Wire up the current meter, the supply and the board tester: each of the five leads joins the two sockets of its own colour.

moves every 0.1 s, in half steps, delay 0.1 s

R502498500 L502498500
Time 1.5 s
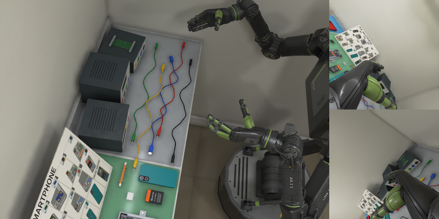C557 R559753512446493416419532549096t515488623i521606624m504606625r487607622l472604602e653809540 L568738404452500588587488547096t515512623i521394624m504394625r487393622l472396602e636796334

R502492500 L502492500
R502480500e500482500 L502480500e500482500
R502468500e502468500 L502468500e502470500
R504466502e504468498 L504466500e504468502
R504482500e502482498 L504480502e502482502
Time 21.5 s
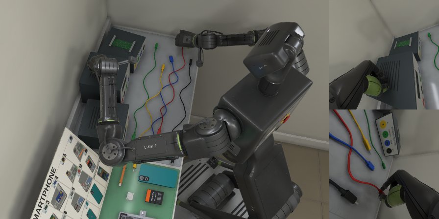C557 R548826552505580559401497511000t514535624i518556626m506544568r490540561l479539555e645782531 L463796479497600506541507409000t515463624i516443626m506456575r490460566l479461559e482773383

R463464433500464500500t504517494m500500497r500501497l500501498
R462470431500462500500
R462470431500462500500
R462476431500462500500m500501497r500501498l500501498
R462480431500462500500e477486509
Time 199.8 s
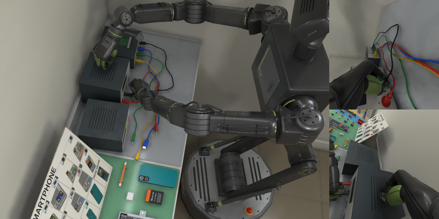C557 R466797491495600496435494424000t514539624i516556626m507544574r490540566l479539560e551756534 L492827478443580517476503403000t519460624i518446625m506455563r490457556l478458551e546744398

L465498488
L469498489
L474498490
L476498491
L481498492
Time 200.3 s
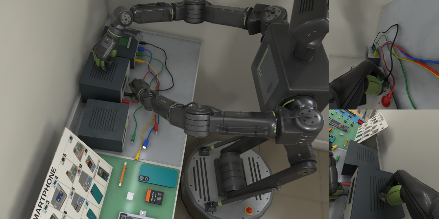C557 R465797491495600496435494424000t515537625i516556626m507544574r490540566l479539560e551756534 L492827477442580516477503403000t519460624i517446626m506455563r490457556l478458551e545744397

L485498492
R501544497 L487500494
L491500492
L496500493
L499500496
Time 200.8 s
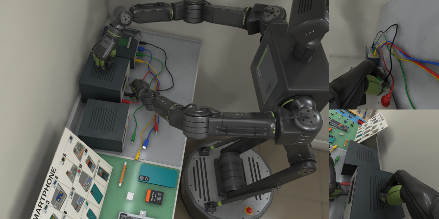C557 R465797491495600496435494424000t516537625i516556626m507544574r490540566l479539560e551756534 L492828477440579515478503402000t517460624i517445626m506455563r490457556l478458551e545744395

L501500497
L501500497t499493498i501509498
R503542497 Lt500494498i501508498m500500501r500500501
Lt500495499i501507498l501501501
Rt500501499 Lt500496499m500500502r500501502l501501502
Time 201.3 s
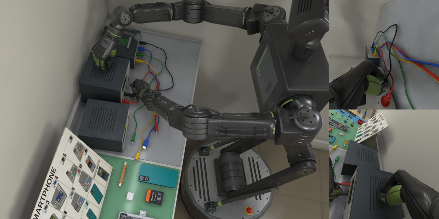C557 R465797491496600496435494424000t516537625i516556626m507544574r490540566l479539560e551756534 L493828477440579515478502402000t515460624i517446626m506455564r490458557l478459551e545744395

Lm500501503l501501502
Lt500499499i500503499m500501504r500501502l501501503
Rt499502500 Lt500505500i499496500m500500506r500502503l501501504
Lt500509500i499491500m500500507r500501506l500501503
Lt500510500i499490499m500500506l501502503
Lt500507500i499492499r500500504l500501503
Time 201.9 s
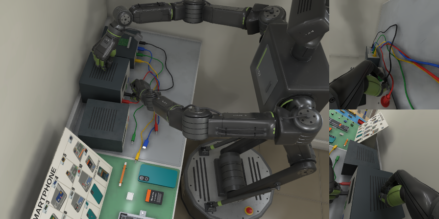C557 R465797491496600496435494424000t515536624i516556626m507544574r490540566l479539560e551756534 L493828477440579515478502402002t515466625i516441626m506456572r490460562l479460556e545744395

Rt500503500 Lt500503500i499497500l500500502
Lr500500502l500500501
L499500498t500501500i500499500l500500501
Rt500504500 L509486495500496500500
L518472490501490502500
